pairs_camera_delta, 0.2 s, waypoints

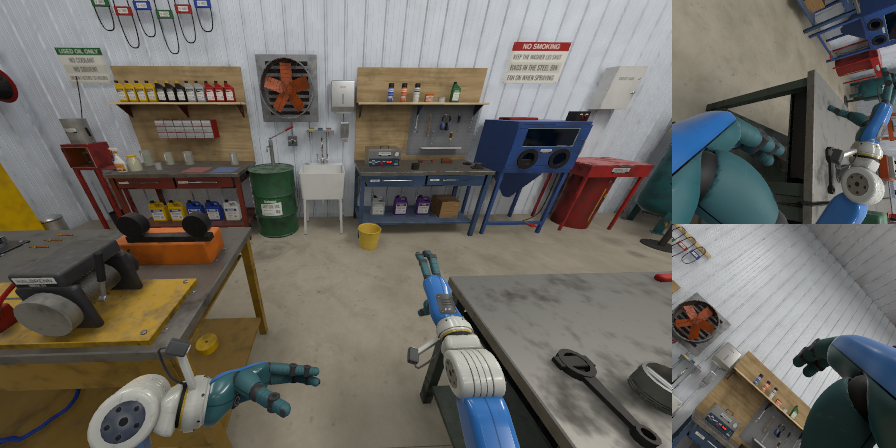R 217 153 578, 0 2 100, 0 -100 2, 96, tips 15 -27 114, 21 121 115, 4 122 116. L -57 262 355, 97 0 -26, -25 -24 -94, 96, tips 15 12 123, 21 -106 124, 4 -106 125. Base. Head 0 27. Camera 1545, 0 -89 -45

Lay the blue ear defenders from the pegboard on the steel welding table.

R: position x=+0 y=+0 z=+0 rotation rx=+0.0 ry=+0.0 rz=+0.1 thumb thumb_x=+0 thumb_y=+0 thumb_z=+0 index index_x=+0 index_y=+0 index_z=+0 middle middle_x=+0 middle_y=+1 middle_z=-1 | L: position x=+0 y=+0 z=+0 | base forward=+67 left=+2 turn_left=-0.7
